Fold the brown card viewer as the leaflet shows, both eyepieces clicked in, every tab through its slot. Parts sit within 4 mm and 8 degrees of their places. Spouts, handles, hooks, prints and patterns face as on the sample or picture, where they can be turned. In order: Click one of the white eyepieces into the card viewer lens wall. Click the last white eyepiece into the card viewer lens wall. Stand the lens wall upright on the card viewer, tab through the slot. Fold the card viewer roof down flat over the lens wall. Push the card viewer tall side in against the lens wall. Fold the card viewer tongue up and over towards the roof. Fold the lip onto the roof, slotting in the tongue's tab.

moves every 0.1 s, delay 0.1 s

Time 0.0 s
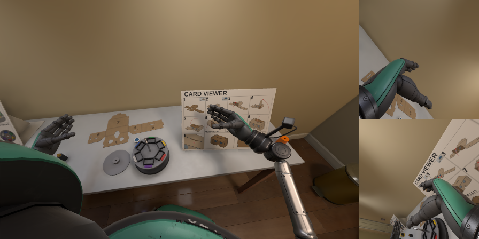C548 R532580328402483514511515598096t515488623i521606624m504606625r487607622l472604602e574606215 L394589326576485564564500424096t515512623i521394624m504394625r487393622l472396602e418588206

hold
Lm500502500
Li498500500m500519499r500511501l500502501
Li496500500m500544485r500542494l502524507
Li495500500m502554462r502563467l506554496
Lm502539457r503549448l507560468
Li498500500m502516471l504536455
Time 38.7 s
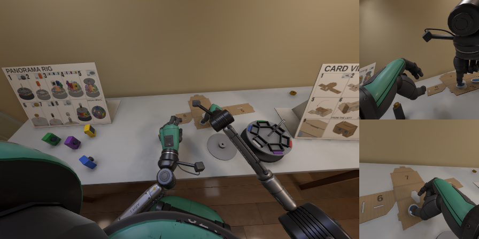C551 R532621352473591530553488584021t516522625i515573625m506544574r490541566l478539559e575598244 L498605328521555581519579441026t515474624i524433625m506432625r490460566l478460559e428599219

R499521501t494494501
R499524501
hold
Rt494493500
L500502504
Rt493492500
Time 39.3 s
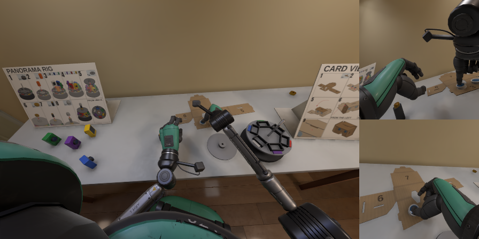C551 R532621352472591530552488584021t516523624i515573625m506544574r490541566l478539559e575598244 L498605328521555581519579442026t515474624i524433625m506432625r490460566l478460559e428599219

R500521501t493492501
R500512501
R500501501t492491501
R500492502t492491501
R500486500t493492501
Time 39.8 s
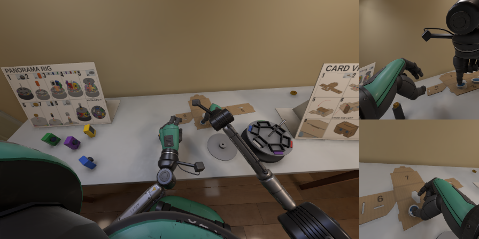C552 R532620350474592529553489584027t511517625i515573625m506544574r490541566l478539559e574598243 L498606327521555581519579441026t515474624i524433625m506432625r490460566l478460559e428599217

R498486497499500499500t500499500
R496493495496500500500t505505500e501496507
R492505492491500501500t506506499e502494511
R490514490487500501500e502493512
R493511493491500501500t502502500e501495508
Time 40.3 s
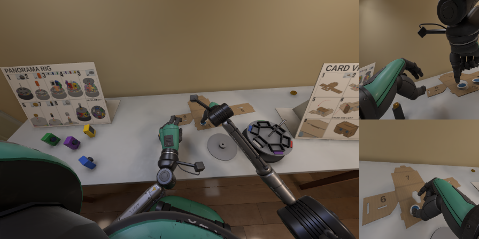C551 R529618348473594521553496585024t514519624i515573625m506544574r490541566l478539559e574596246 L498605328521555581519579441026t515474624i524433625m506432625r490460566l478460559e428599218

hold
hold
hold
hold
Rt500496501i500505502
Rt500486501i500516502
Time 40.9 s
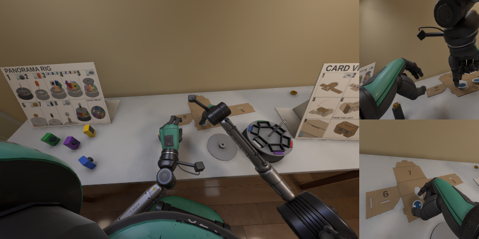C551 R528620346473595516553501585025t515519625i515575626m506544574r490541566l478539559e575595248 L498606328521555581519579441026t515474624i524433625m506432625r490460566l478460559e428599218

Rt500475500i500524500
Rt500473498i500525497
hold
hold
hold
